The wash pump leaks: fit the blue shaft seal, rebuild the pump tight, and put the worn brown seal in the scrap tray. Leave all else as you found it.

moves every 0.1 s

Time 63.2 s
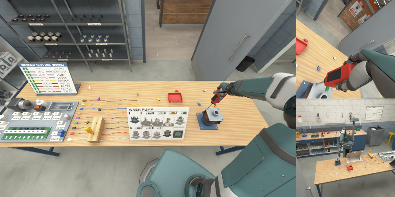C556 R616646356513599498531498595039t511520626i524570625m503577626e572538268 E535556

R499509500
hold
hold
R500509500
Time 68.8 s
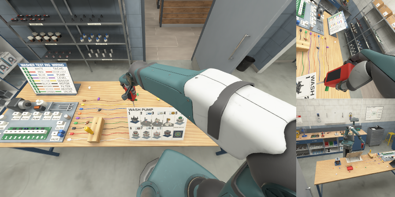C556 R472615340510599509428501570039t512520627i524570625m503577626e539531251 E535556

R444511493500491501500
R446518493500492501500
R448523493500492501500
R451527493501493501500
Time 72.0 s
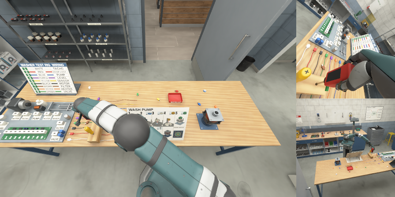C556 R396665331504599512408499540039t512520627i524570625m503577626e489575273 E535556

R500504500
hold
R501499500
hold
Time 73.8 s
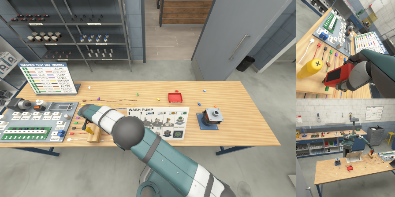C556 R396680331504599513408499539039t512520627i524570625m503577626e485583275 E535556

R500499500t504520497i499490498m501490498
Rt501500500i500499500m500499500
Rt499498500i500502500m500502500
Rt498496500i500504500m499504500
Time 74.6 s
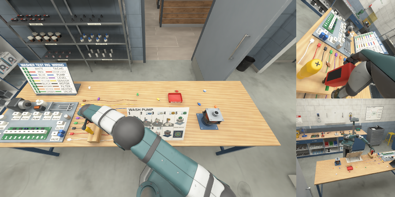C556 R395680331504599513408499539084t514498624i524593625m505600626e485583275 E535556

Rt501498500m502499499
Rm501495500
Rt500502500m501496500
hold
hold
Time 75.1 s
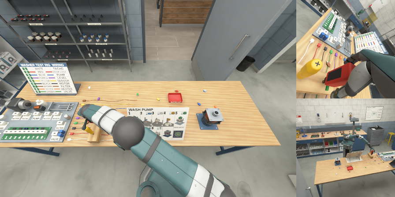C556 R396680331504599513408499539082t515498624i523595626m506596625e485583275 E535556

hold
R500492500
R500481500
R501468500
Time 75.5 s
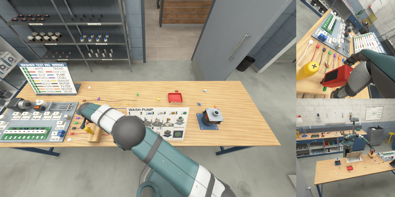C556 R396675331504599513408499539082t515498624i523595626m506595625e486581275 E535556

R502459499
R506458501
R513464502500501500500
R526476505499503500500
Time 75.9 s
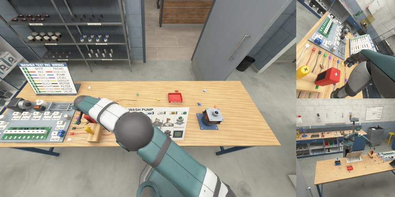C556 R399659332504599513408498540082t515498624i523595626m507595625e491571272 E535556

R539487507499505500500
R549494509499506499500
R554496510499507499500
R556497510499508500500
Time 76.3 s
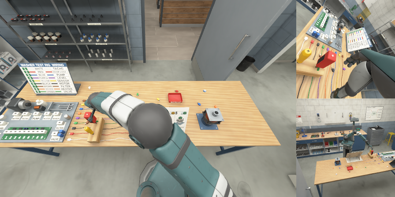C556 R420657335505599512413499549082t515498624i523595626m507595625e501559272 E535556

R557497510498509500500
R557497510498510500500
R557498510498510500500
R557498509498511500500
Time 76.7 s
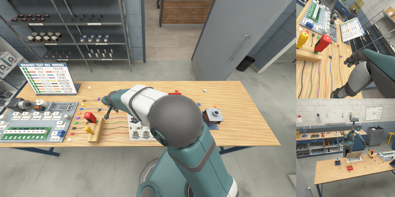C556 R443656339506599509421499561082t515498624i523595626m507595625e512549271 E535556

R557498508498511501500
R558498508499512501500
R558499508499512501500
R558499508498512501500
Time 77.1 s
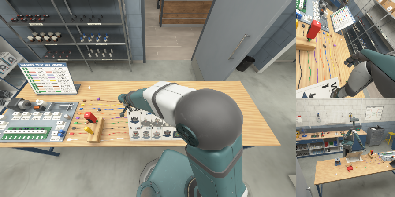C556 R467655341505600506433499574082t515498624i523595626m507595625e523542269 E535556

R559499508498513501500
R559499507498514501500
R559499507499514501500
R559499506499514501500
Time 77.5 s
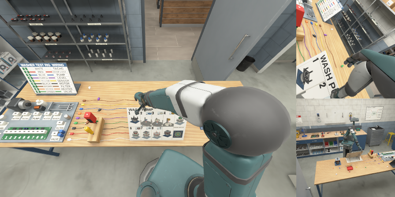C556 R490655343503600503449499586082t515498624i523595626m507595625e533538266 E535556

R560499506499515501500
R560499506499515501500
R560499505499515501500
R560499505499515501500
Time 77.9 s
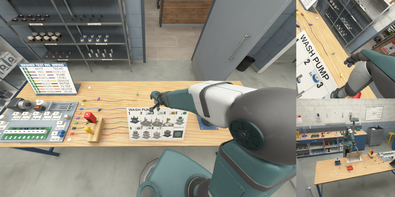C556 R514654345501600501469499595082t515498624i523595626m507595625e542535264 E535556

R561499504499515501500
R561498504499515500500
R560498503499515500500
R559499503500515500500
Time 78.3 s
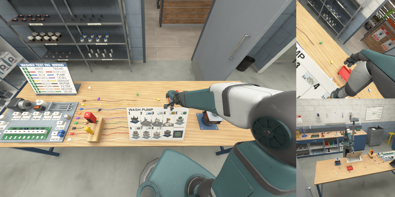C556 R537654346500600500490500600082t515498624i523595626m507595625e549533261 E535556

R556499502500514500500
R547499502500511500500
R534499501500508500500
R520500501
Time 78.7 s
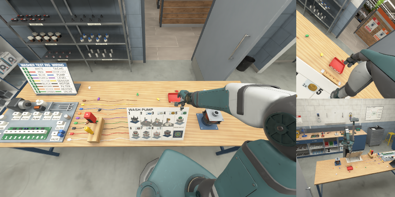C556 R553653346499600500505500600082t515498624i523595626m507595625e553533261 E535556

R509500501500501499500
hold
hold
hold
hold
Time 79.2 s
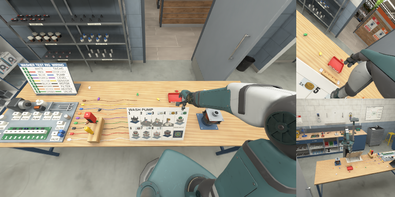C556 R555653346500600500505500600082t515498624i523595626m507595625e554533261 E535556

B500500498
B500500490
B500500479
R501500500 B500500468
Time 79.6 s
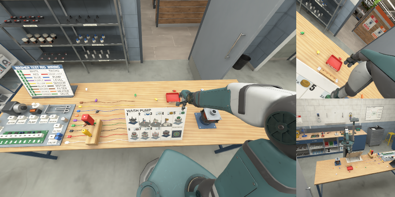C556 R555653346500600500505500600082t515498624i523595626m507595625e554533261 E535556

B500500458
R501500500 B500500448
B500500440
B500500433
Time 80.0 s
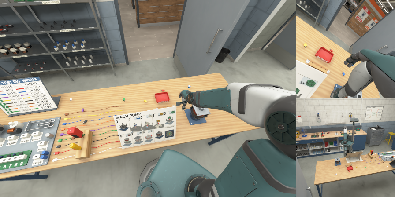C556 R555653346500600500505500600082t515498624i523595626m507595625e553533261 E535556

B500500427
R501500500 B500500423
R501500499500501500500 B500500420
B500500418
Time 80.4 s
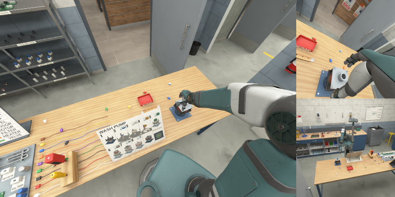C556 R555653346500600500506500600082t515498624i523595626m507595625e553533261 E535556

B500500418
R500499500500500500500 B500500420
B500500423
B500500427
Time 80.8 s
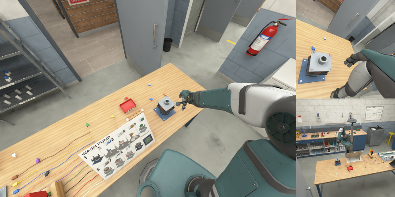C556 R555653346500600500506500600082t515498624i523595626m507595625e553533261 E535556

B500500433
B500500441
B500500450
R500500500 B500500458
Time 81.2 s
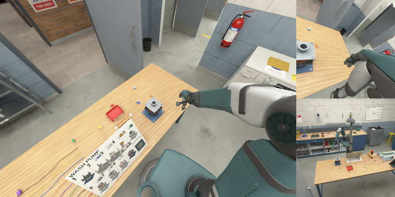C556 R555653346500600500506500600082t515498624i523595626m507595625e553533261 E535556

B500500468
R500500500 B500500479
R499500500 B500500491
B503500498
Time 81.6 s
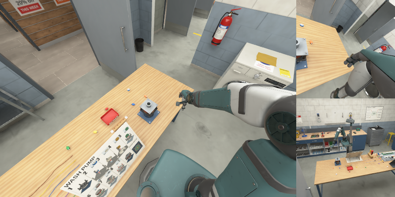C556 R555653347500600500506500600082t515498624i523595626m507595625e554533261 E535556

B510500501
B520500501
B529500500
B537500500
